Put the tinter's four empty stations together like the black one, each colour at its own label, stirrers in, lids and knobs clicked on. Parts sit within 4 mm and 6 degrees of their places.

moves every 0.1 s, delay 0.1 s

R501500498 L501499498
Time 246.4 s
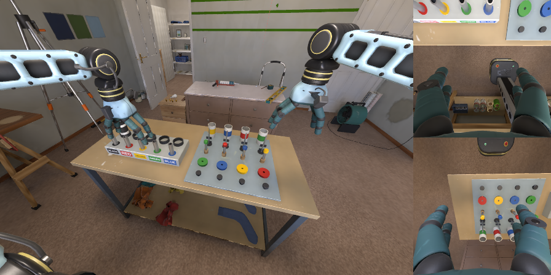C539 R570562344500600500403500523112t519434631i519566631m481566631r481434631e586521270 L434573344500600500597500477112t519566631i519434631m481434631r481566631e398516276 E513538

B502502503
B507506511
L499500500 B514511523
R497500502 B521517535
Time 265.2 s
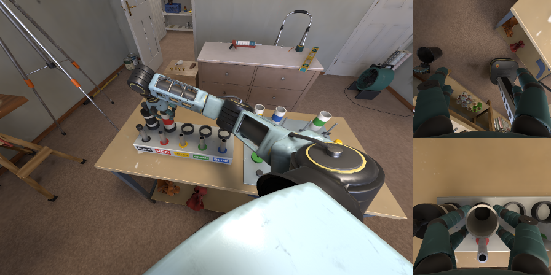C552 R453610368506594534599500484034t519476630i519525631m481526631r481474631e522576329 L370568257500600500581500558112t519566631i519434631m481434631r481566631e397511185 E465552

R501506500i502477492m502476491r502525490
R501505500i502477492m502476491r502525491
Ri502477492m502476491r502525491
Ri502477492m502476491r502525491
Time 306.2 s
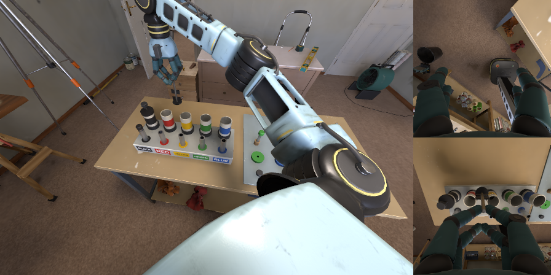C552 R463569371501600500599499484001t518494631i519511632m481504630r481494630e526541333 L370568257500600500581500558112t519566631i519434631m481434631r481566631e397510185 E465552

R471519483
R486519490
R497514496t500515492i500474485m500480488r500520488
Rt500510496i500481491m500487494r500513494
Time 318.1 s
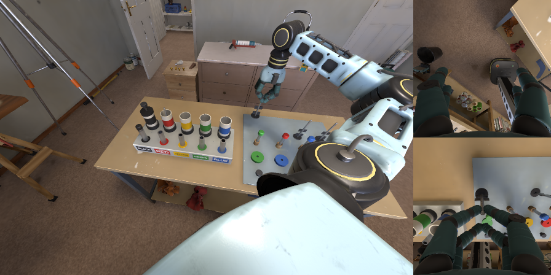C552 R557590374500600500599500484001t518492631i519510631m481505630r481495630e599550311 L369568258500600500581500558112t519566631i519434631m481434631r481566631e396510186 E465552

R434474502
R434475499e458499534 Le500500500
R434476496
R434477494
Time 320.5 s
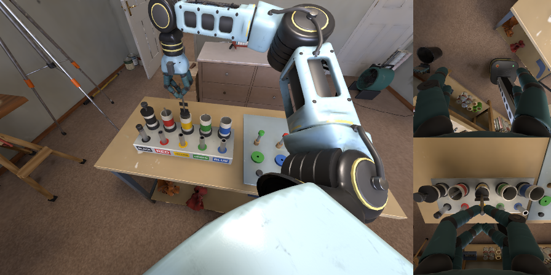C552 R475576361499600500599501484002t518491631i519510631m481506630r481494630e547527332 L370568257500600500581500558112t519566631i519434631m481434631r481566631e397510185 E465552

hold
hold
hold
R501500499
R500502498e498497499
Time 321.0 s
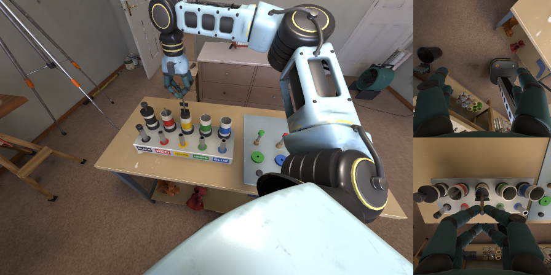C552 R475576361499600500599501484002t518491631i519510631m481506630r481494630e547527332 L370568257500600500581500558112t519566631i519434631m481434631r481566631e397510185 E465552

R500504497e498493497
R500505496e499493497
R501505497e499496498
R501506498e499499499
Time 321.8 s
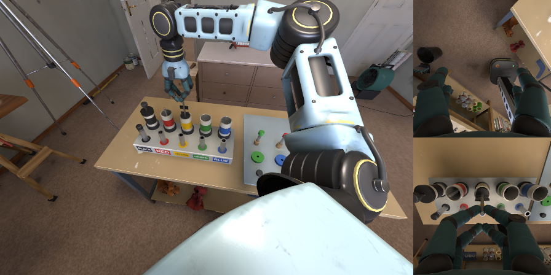C552 R475580360499600500599501484002t518491631i519510631m481506630r481494630e547525331 L370568257500600500581500558112t519566631i519434631m481434631r481566631e397510185 E465552

hold
R501501499
R501511499
R501524500e498503501
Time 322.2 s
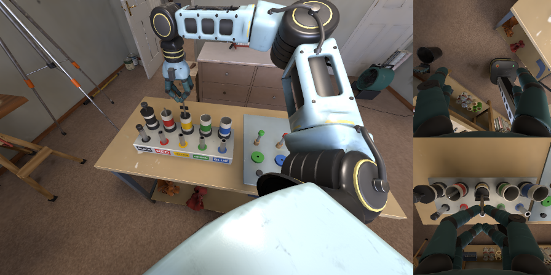C552 R475580360499600500599501484002t518491631i519510631m481506630r481494630e547525332 L370568257500600500581500558112t519566631i519434631m481434631r481566631e397511185 E465552

R501535500e496504502
R501540500e495505502
R501539500t500509497i500485493m500489495r500511495e495507503
R501536499t500511495i500482491m500486493r500514493e495507503
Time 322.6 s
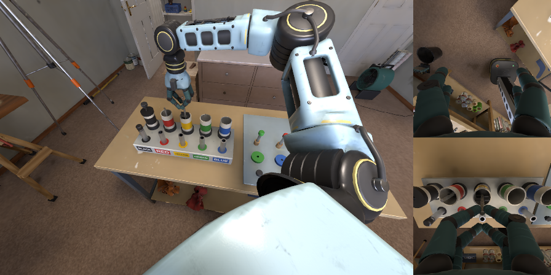C552 R475590360500600500599500484002t518491631i519510631m481506630r481494630e546526332 L370568257500600500581500558112t519566631i519434631m481434631r481566631e397510185 E465552

R501528499500500501500t500513494i500480489m500484491r500516491e495505502
R501520499t500514493i500478488m500482490r500518490
Rt500515492i500475486m500480488r500520488
R501504499t500510495i500482491m500487493r500513493
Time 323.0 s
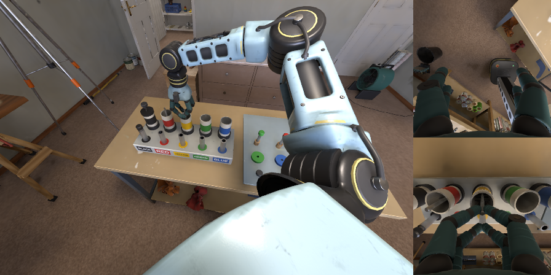C552 R475601360499600500599501484001t518492631i519509631m481505630r481495630e545528333 L370568257500600500581500558112t519566631i519434631m481434631r481566631e397511185 E465552

Rt500507497i500487494m500492496r500508496
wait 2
R501499500t500504499i500493497m500496498r500505498
Rt500501500i500499500m500499500r500501500
R501498499t500498500i500502500m500502500r500498500
R501498499t500496500i500504500m500504500r500496500
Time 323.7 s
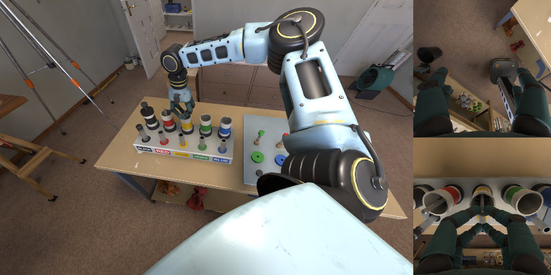C552 R475602361499600500599501484003t518491631i519510631m481507630r481494630e545529333 L370568257500600500581500558112t519566631i519434631m481434631r481566631e397510185 E465552

R501498499t500490499i500510499m500511500r500489500
R501496500t500489500i500511500m500512501r500487501
R502485500i500508500m500510501r500489501
R505472501
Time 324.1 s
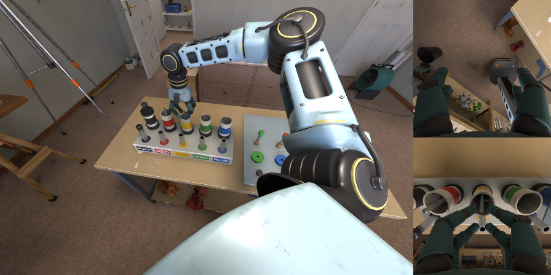C552 R475602360499600500599501484017t518484631i519517631m481513630r481487630e545528333 L370568257500600500581500558112t519566631i519434631m481434631r481566631e397510185 E465552

R519464506i500501500m500504500
R535464511
R552471516r500499500
R562478517
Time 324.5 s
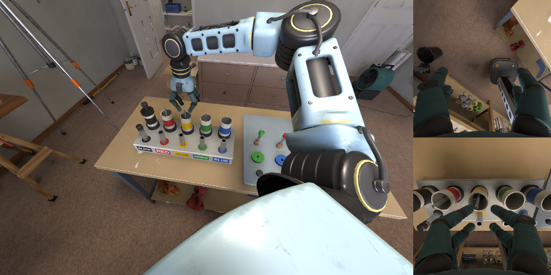C552 R480591362499600500599501484028t518478631i519522631m481521631r481479631e551526332 L370568257500600500581500558112t519566631i519434631m481434631r481566631e397510185 E465552

R568485517
R570490515
R571494513
R571496510e546527487
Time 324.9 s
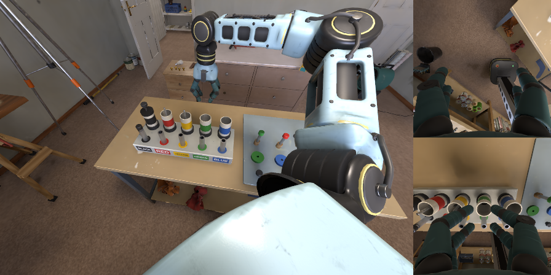C552 R501585368498600500599502484028t518478631i519522631m481522631r481478631e568529329 L370568257500600500581500558112t519566631i519434631m481434631r481566631e397511185 E465552

R571497509
R572498507
R572500505
R572501502
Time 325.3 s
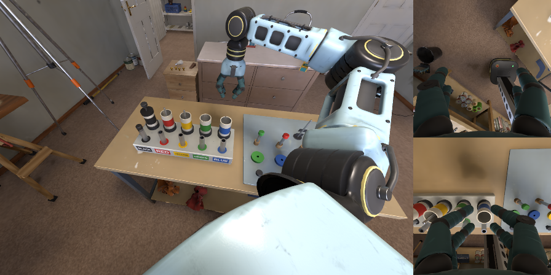C552 R525583372498600500599502484028t518478631i519522631m481522631r481478631e585538323 L369568257500600500581500558112t519566631i519434631m481434631r481566631e397510185 E465552

R572503500
R572504499
R572505497
R572506495
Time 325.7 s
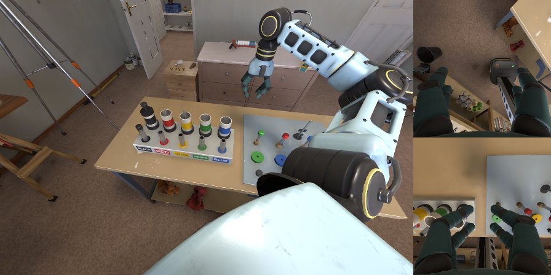C552 R549584373498600500599502484028t518478631i519522631m481522631r481478631e596550315 L369568257500600500581500558112t519566631i519434631m481434631r481566631e396511186 E465552

R571508493
R571509491
R570511489e514517474
R570512487e515507472
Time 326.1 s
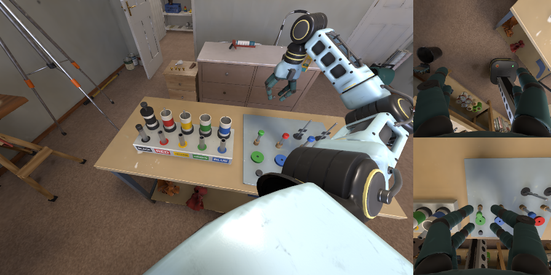C552 R573586372498600500599502484028t518478631i519522631m481522631r481478631e602560306 L369568257500600500581500558112t519566631i519434631m481434631r481566631e396510186 E465552

R570515484e515502471
R569517482e515496469
R567521481e514492469
R563525480e512492471
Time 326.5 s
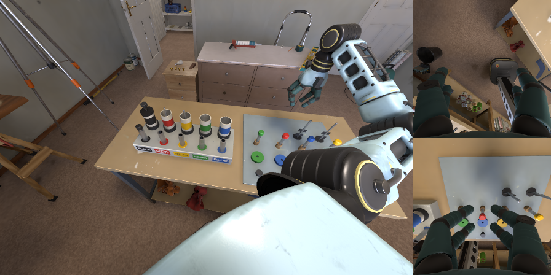C552 R594591368498600500599502484028t518478631i519522631m481522631r481478631e607562296 L369568258500600500581500558112t519566631i519434631m481434631r481566631e396510186 E465552

R554531481e509496475
R544535483e506502480
R529533488
R516527492500500499500
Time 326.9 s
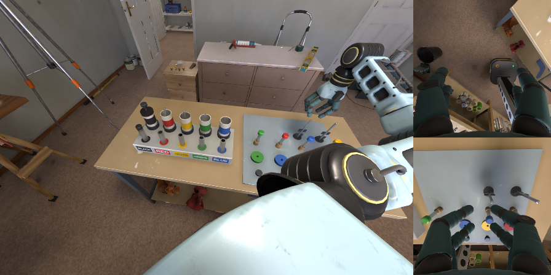C552 R614600362498600500599502484028t518478631i519522631m481522631r481478631e610561287 L369568258500600500581500558112t519566631i519434631m481434631r481566631e396511186 E465552

R506516496
hold
hold
hold
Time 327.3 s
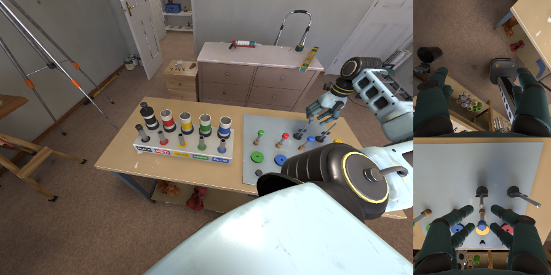C552 R620609360499600499599501484028t518478631i519522631m481522631r481478631e611562284 L369568258500600500581500558112t519566631i519434631m481434631r481566631e396510186 E465552

hold
hold
hold
R499498498
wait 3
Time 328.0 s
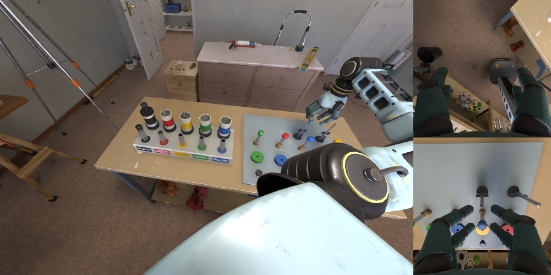C552 R620609360499600499599501484028t518478631i519522631m481522631r481478631e611562284 L369568258500600500581500558112t519566631i519434631m481434631r481566631e396510186 E465552

R500508499t500505500i500495500m500496500r500505500
R500516499
R500519498t500505500i500495500m500496500r500505500
R500515498t500505500i500495500m500496500r500505500
R500509498t500505500i500495500m500496500r500505500
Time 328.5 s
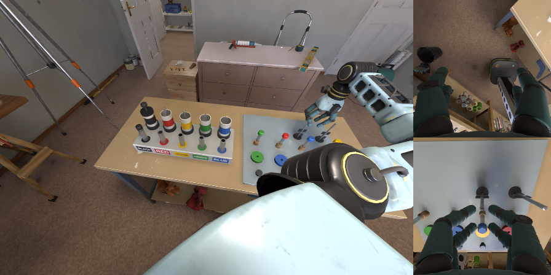C552 R620613360499600499599501484019t518483631i519518631m481519631r481483631e611562284 L369568258500600500581500558112t519566631i519434631m481434631r481566631e396510186 E465552

Rt500505500i500495500m500496500r500505500
Rt500505500i500495500m500496500r500505500
Rt500505500i500495500m500496500r500505500
Rt500505500i500495500m500496500r500505500
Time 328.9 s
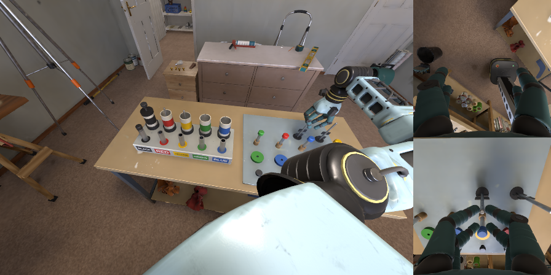C552 R620616359499600499599501484007t518489631i519512631m481514631r481488631e611563284 L369568258500600500581500558112t519566631i519434631m481434631r481566631e396510186 E465552

Rt500500499i500500499m500496500r500505500
Rt500499499i500500499m500496500r500505500
Rm500496500
Rm500496500
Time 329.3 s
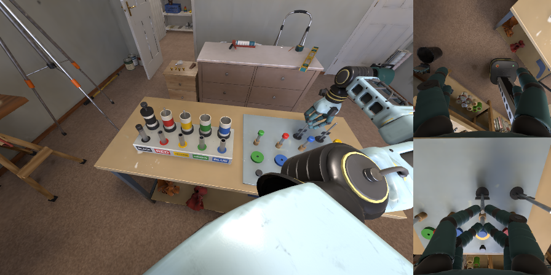C552 R620616359499600499599501484006t518490631i519512631m481510631r481494631e611563284 L369568258500600500581500558112t519566631i519434631m481434631r481566631e396510186 E465552

R499497499m500495500
R498484500t500503499i500495498m500495498r500506497
R494470502t500510496i500485494m500486493r500516492
R481459507t500515492i500477488m500478486r500524485
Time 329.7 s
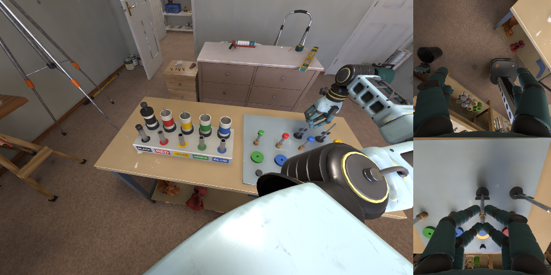C552 R619613360499600499599501484005t518490631i519511631m481507631r481495631e611562284 L369568258500600500581500558112t519566631i519434631m481434631r481566631e396510186 E465552

R466456513t500516492i500476487m500477485r500525484
R452458517m500477486e494493524
R445462518t500514493e492494527
R440467517e490494529
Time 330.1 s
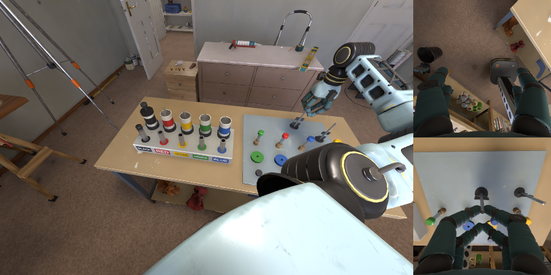C552 R610600364499600500599501484002t518492630i519510630m481506630r481496631e610560289 L369568258500600500581500558112t519566631i519434631m481434631r481566631e396510186 E465552

R438471515
R436473512
R435475509
R433477506
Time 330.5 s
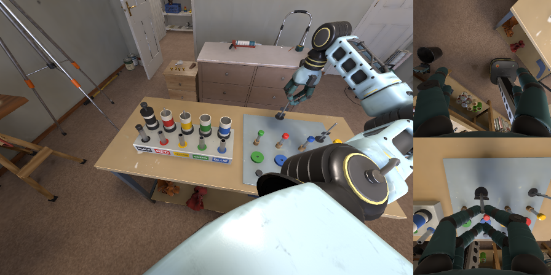C552 R589590369500600500599500484002t518492630i519510630m481506630r481496631e607557298 L369568258500600500581500558112t519566631i519434631m481434631r481566631e396510186 E465552

R433478504
R433480501
R432481499
R432482497
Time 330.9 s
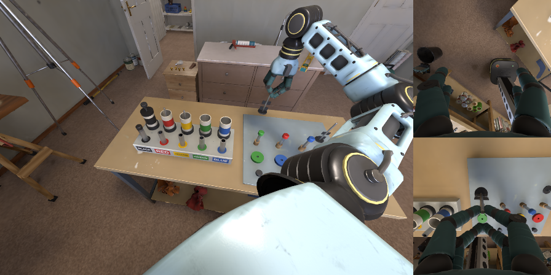C552 R563582372500600499599500484002t518492630i519510630m481506630r481496631e601553308 L369568258500600500581500558112t519566631i519434631m481434631r481566631e396510186 E465552

R432482495
R432484492
R432485489
R432487487e467484525
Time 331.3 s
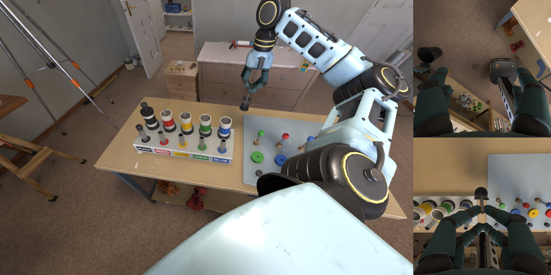C552 R540576370500600499599500484002t518492630i519510630m481506630r481496631e592548318 L369568257500600500581500558112t519566631i519434631m481434631r481566631e396510186 E465552

R432488484
R432490482
R435493480
R445497481
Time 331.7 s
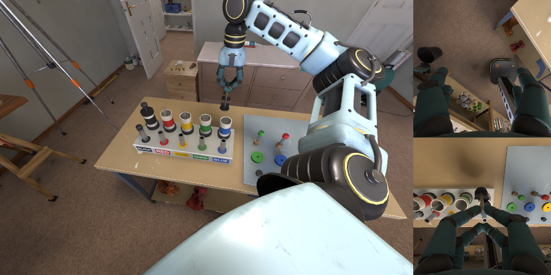C552 R516572365500600499599500484002t518492630i519510630m481506630r481496631e580543327 L369568257500600500581500558112t519566631i519434631m481434631r481566631e397511186 E465552

R456501483e472491511
R464504485e480478503
R475508488e487472498
R484511492e493473495
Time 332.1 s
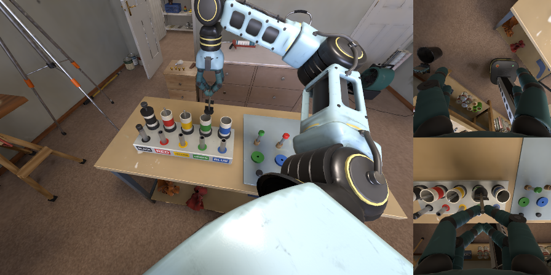C552 R501573359500600499599500484002t518492630i519510630m481506630r481496631e570538331 L370568257500600500581500558112t519566631i519434631m481434631r481566631e397510185 E465552

R493510495e497483496
R498506498
hold
Rt500510496i500482491m500483491r500519490
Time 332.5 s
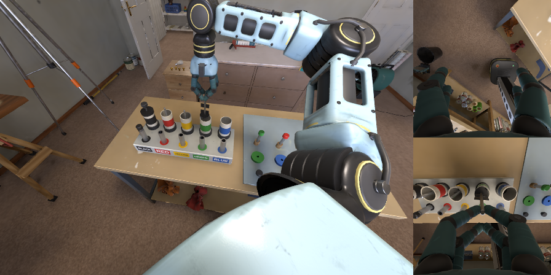C552 R497576358499600499599501484002t518492630i519510630m481506630r481496631e568531330 L370568257500600500581500558112t519566631i519434631m481434631r481566631e397511186 E465552

Rt500505498i500489495m500490495r500512494
hold
hold
hold
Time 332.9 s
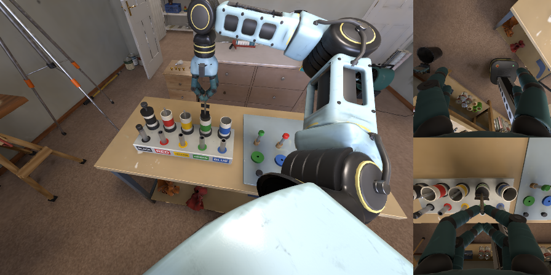C552 R498576358499600499599501484003t518491630i519510630m481507631r481496631e569531329 L370568257500600500581500558112t519566631i519434631m481434631r481566631e397510185 E465552

hold
R502500499
hold
hold
hold
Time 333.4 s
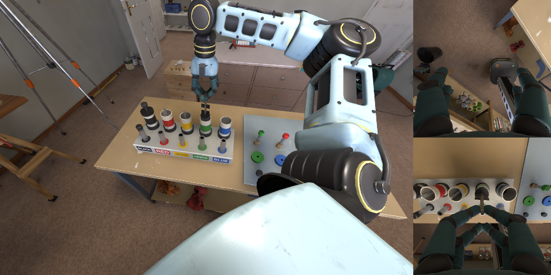C552 R498576358499600499599501484003t518491630i519510630m481507631r481496631e569531329 L370568257500600500581500558112t519566631i519434631m481434631r481566631e397510185 E465552

hold
R501500498e499496499
R501502496e500492497
R501503495e499491497
R501505496e500495498
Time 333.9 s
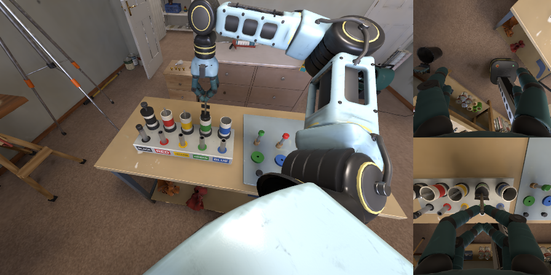C552 R498577357499600499599501484003t518491630i519510630m481507631r481496631e569530329 L370568257500600500581500558112t519566631i519434631m481434631r481566631e397510185 E465552

R501506497e500497499
R501506499
R501505499
hold
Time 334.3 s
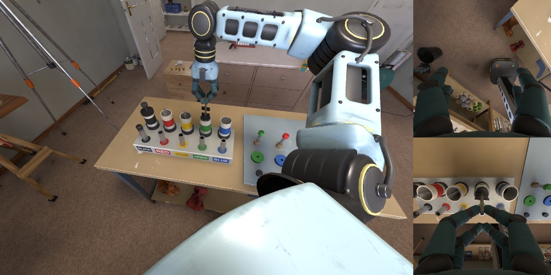C552 R498579357499600499599501484003t518491630i519510630m481507631r481496631e570529328 L370568257500600500581500558112t519566631i519434631m481434631r481566631e397511185 E465552

hold
R501500499
hold
hold
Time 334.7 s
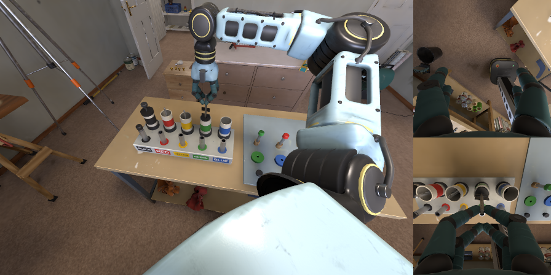C552 R498580357499600499599501484003t518491630i519510630m481507631r481496631e570529328 L370568257500600500581500558112t519566631i519434631m481434631r481566631e397511185 E465552

R501511499e499499500
R500524499e498498500
R500536499e497498500
R500540499t500507497i500488494m500488494r500513493e495498501
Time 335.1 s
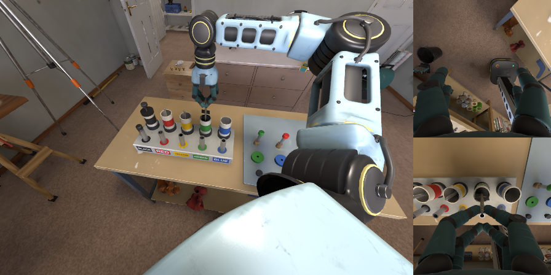C552 R498584357499600499599501484003t518491630i519510630m481507631r481496631e570529328 L370568257500600500581500558112t519566631i519434631m481434631r481566631e397511186 E465552

R501539499t500509497i500485493m500486493r500516492e494497501
R501535499501500499500t500510496i500483492m500483491r500518490e493498502
R501528499t500512494i500481490m500481489r500520488e493498502
R501520499t500514494i500479489m500479488r500522487e494497501
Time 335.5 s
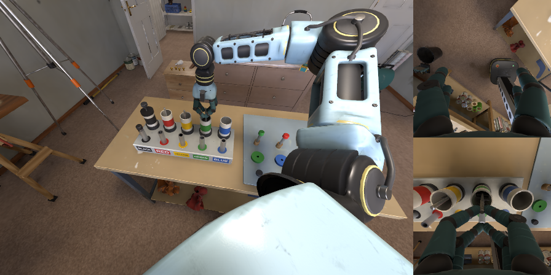C552 R498598357500600500599500484002t518491630i519509630m481507631r481496631e568528328 L370568257500600500581500558112t519566631i519434631m481434631r481566631e397510185 E465552

R501511499t500515493i500476487m500477486r500524485
hold
hold
hold
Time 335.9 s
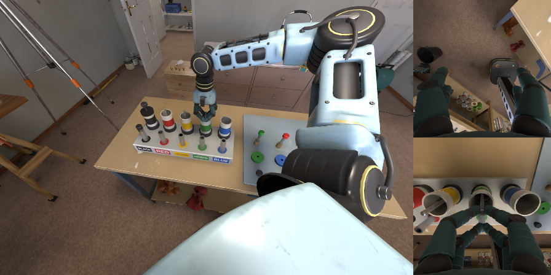C552 R498602357500600500599500484002t518491630i519509630m481507630r481497631e567527329 L370568257500600500581500558112t519566631i519434631m481434631r481566631e397510185 E465552

R500499499t500511495i500482491m500482491r500519490
R500498499t500504498i500494497m500494497r500507497
Rt500499500i500501500m500501500r500499500
R501497499t500497500i500503500m500503500r500497500
Rt500495500i500504500m500504500r500495500
